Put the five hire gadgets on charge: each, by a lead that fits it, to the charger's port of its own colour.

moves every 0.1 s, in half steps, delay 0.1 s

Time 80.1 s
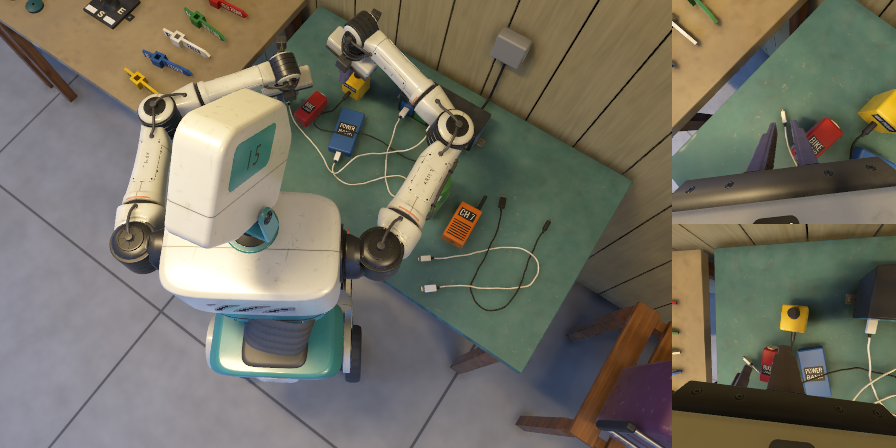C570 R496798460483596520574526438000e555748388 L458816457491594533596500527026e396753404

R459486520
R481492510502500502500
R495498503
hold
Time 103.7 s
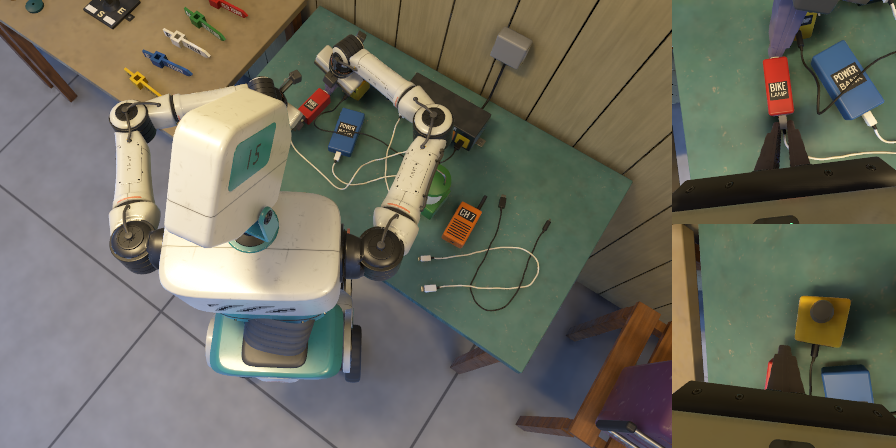C570 R487825467478595522572531439000e547750392 L464825440521595524577500436013e379756402

L493494492
L491494494502496498500
L493496496
L497496497
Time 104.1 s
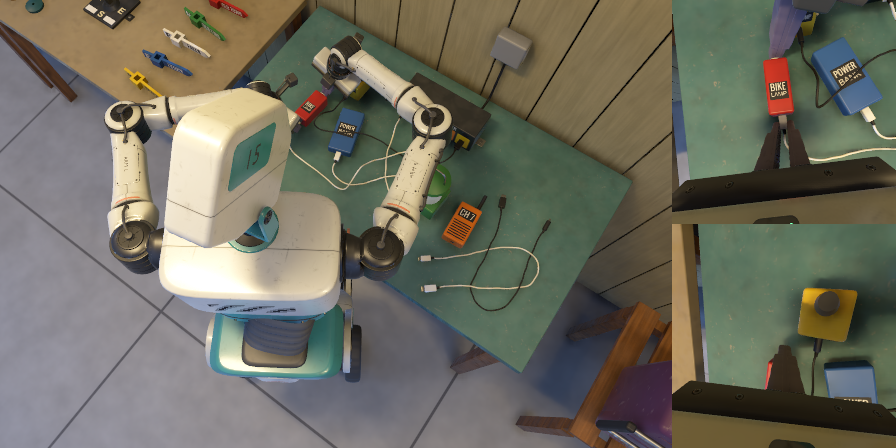C570 R484825465477595520573531439000e546751392 L463824438521594525578500437013e376756401

hold
hold
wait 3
L498498500
hold
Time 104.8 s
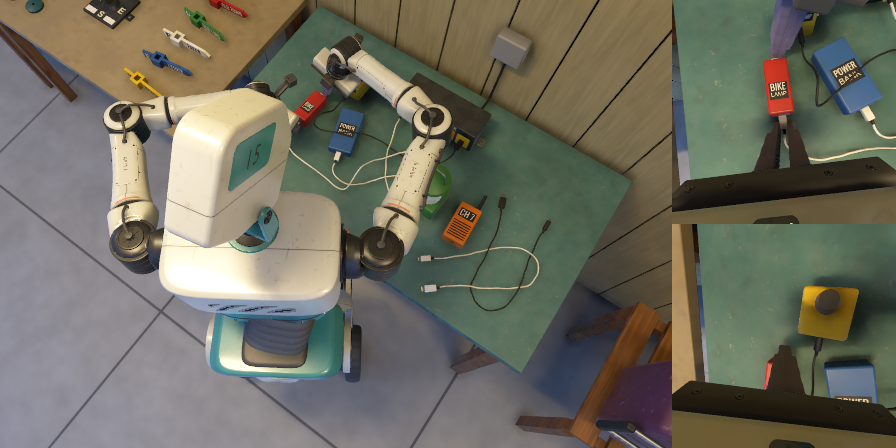C570 R484825465476595520573531439000e546751393 L462824438521594526578500438013e376756401

hold
hold
L500498500500500498512
hold
L500500500
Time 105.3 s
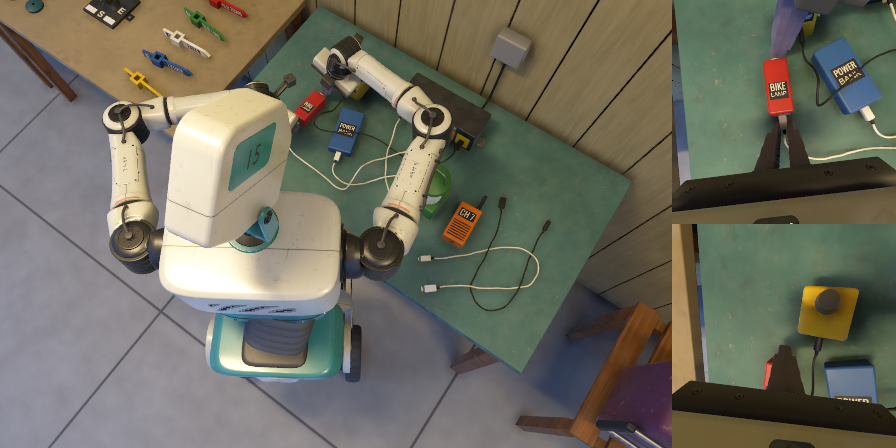C570 R484825465476595520573531439000e546751393 L462824438521594526578499438013e375756401

L500500500502500500500
hold
L500500500
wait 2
R504488501 L498490498
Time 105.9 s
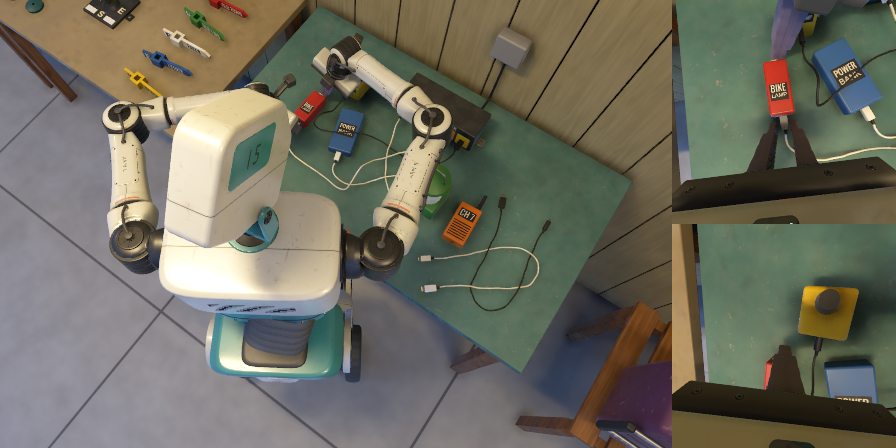C570 R484825465476595520573531439000e546751393 L462824438521594527578500438025e375756401

R510474502 L497476495e498480502
R516454500 L497454495
R525442497500500500518 L497436495
R548440496500500498500 L497420497
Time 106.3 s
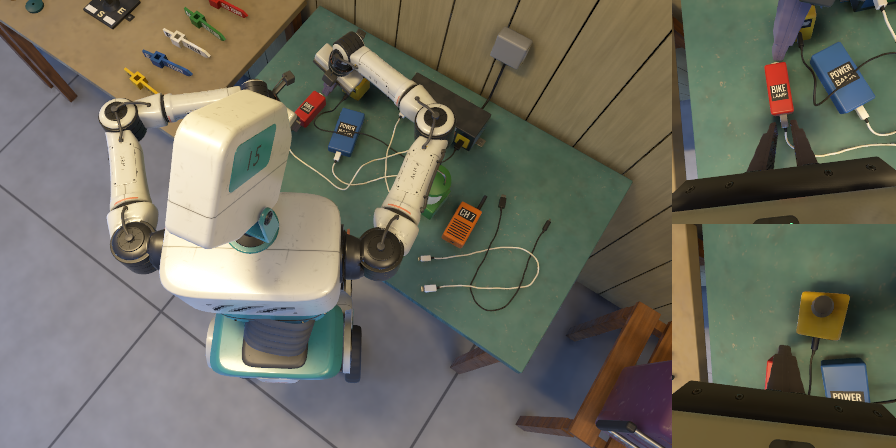C570 R486820465476595520573531439000e548749392 L462818437521594527578500438025e374752401

R570448491 L498420498
R584456480499500496500 L500436500
R591464469497498493500 L502458500
R593472459499498494500 L500480500
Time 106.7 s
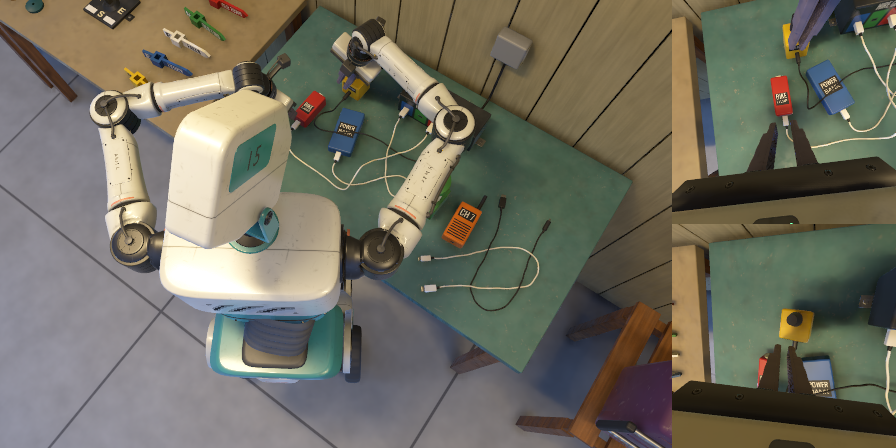C570 R501808462478595520574530439018e558743386 L461802436522594527578500438025e374744401

R593478449499498494500
R592482442497498493500e562486440
R589486440497498493500
R585490437497498493500
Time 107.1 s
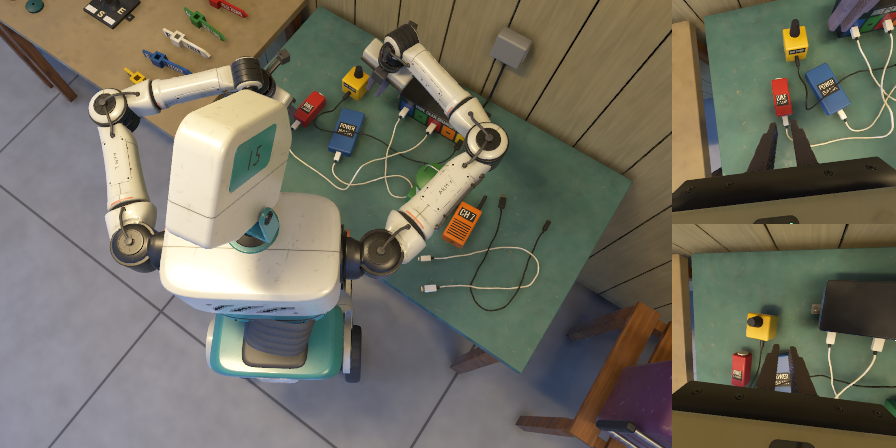C570 R521802451483596520576526440018e572741374 L461799436521594527578500438025e374743401

R584492434497500493500
R583490430499498494500
R581492428499498494500
R581496428497498493500
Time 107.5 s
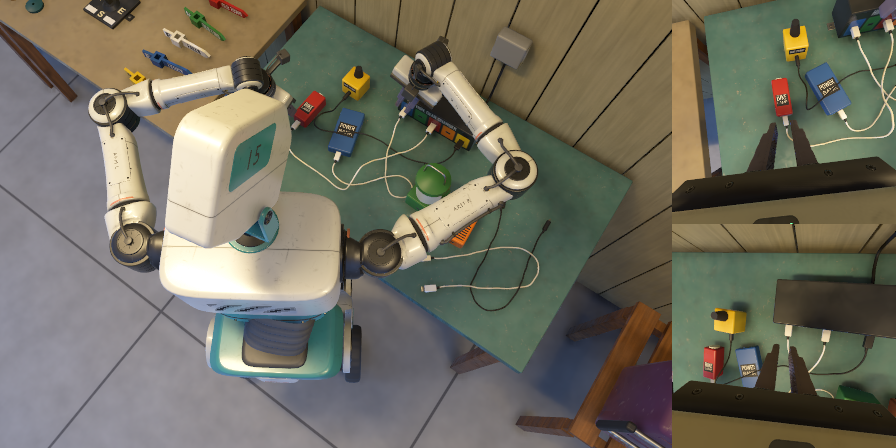C570 R540800436487597519578522441018e584741357 L461799437521594527578500438025e374743401

R579498427497498493500
R578498425499498494500
R576498424499498494500
R574500422497498493500
